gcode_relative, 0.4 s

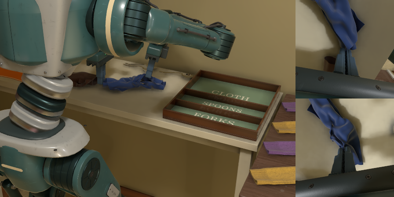R 466 -114 56, -7 21 -98, 98 22 -2, 3. L 400 45 28, -1 0 -100, -100 6 1, 2. Base. Camera -886 -650 719, 82 33 -46, 38 -93 1

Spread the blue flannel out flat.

T1 G91 G1 X17.0 Y5.4 Z-19.8 A0.9 B4.1 C3.5 S4.6
T2 G91 G1 X0.0 Y0.0 Z0.0 A0.0 B0.0 C0.0 S0.0
